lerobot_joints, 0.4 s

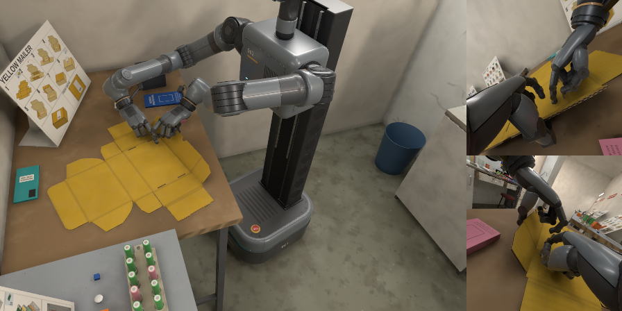R joints 21 48 -15 97 101 -87 -58, 496 -207 794, -17 22 -96, 6 97 22, 0, tips 35 77 95, 30 111 120, 6 40 64, -13 38 59. L joints 100 11 -108 111 45 -95 143, 452 -129 827, 30 6 -95, -93 -19 -30, 28, tips 18 -16 107, 27 -78 109, 6 -44 75, -13 -40 67. Torso joints 573. Base. Camera 825 778 1743, -42 -55 -72, -82 57 5
{"right_j1.pos": 21.1, "right_j2.pos": 47.8, "right_j3.pos": -15.4, "right_j4.pos": 96.8, "right_j5.pos": 100.9, "right_j6.pos": -87.0, "right_j7.pos": -57.8, "right_grip.pos": 0, "right_thumb_x.pos": 35.1, "right_thumb_y.pos": 77.5, "right_thumb_z.pos": 94.7, "right_index_x.pos": 29.6, "right_index_y.pos": 111.2, "right_index_z.pos": 120.3, "right_middle_x.pos": 5.6, "right_middle_y.pos": 40.2, "right_middle_z.pos": 64.3, "right_ring_x.pos": -13.0, "right_ring_y.pos": 37.6, "right_ring_z.pos": 59.3, "left_j1.pos": 99.5, "left_j2.pos": 11.1, "left_j3.pos": -108.5, "left_j4.pos": 111.1, "left_j5.pos": 45.4, "left_j6.pos": -94.9, "left_j7.pos": 142.8, "left_grip.pos": 29, "left_thumb_x.pos": 18.1, "left_thumb_y.pos": -16.3, "left_thumb_z.pos": 107.3, "left_index_x.pos": 26.8, "left_index_y.pos": -78.0, "left_index_z.pos": 109.3, "left_middle_x.pos": 5.6, "left_middle_y.pos": -43.9, "left_middle_z.pos": 74.9, "left_ring_x.pos": -13.1, "left_ring_y.pos": -40.2, "left_ring_z.pos": 66.9, "t1.pos": 572.6, "forward.pos": 0.0, "left.pos": 0.0, "turn_left.pos": 0.0}

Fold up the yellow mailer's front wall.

{"right_j1.pos": 21.4, "right_j2.pos": 47.8, "right_j3.pos": -17.1, "right_j4.pos": 97.2, "right_j5.pos": 98.6, "right_j6.pos": -86.4, "right_j7.pos": -56.9, "right_grip.pos": 0, "right_thumb_x.pos": 35.4, "right_thumb_y.pos": 76.7, "right_thumb_z.pos": 94.2, "right_index_x.pos": 28.7, "right_index_y.pos": 101.1, "right_index_z.pos": 123.9, "right_middle_x.pos": 5.6, "right_middle_y.pos": 40.4, "right_middle_z.pos": 64.9, "right_ring_x.pos": -12.8, "right_ring_y.pos": 37.6, "right_ring_z.pos": 59.3, "left_j1.pos": 99.3, "left_j2.pos": 11.1, "left_j3.pos": -108.8, "left_j4.pos": 110.8, "left_j5.pos": 45.1, "left_j6.pos": -94.7, "left_j7.pos": 142.8, "left_grip.pos": 31, "left_thumb_x.pos": 17.1, "left_thumb_y.pos": -14.2, "left_thumb_z.pos": 107.3, "left_index_x.pos": 27.5, "left_index_y.pos": -78.0, "left_index_z.pos": 109.3, "left_middle_x.pos": 5.6, "left_middle_y.pos": -44.3, "left_middle_z.pos": 74.7, "left_ring_x.pos": -13.1, "left_ring_y.pos": -39.6, "left_ring_z.pos": 66.6, "t1.pos": 571.9, "forward.pos": 0.1, "left.pos": 0.0, "turn_left.pos": 0.0}
